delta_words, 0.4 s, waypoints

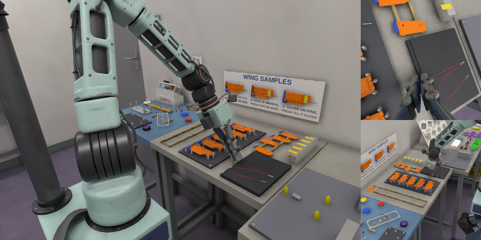R 151 397 637, 41 90 -16, 54 -38 -75, 3. Base. Camera 423, -3 38 92, 100 7 0

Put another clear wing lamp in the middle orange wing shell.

R right 4 up 22 away 40 tipaway 0 close 3 B500500500
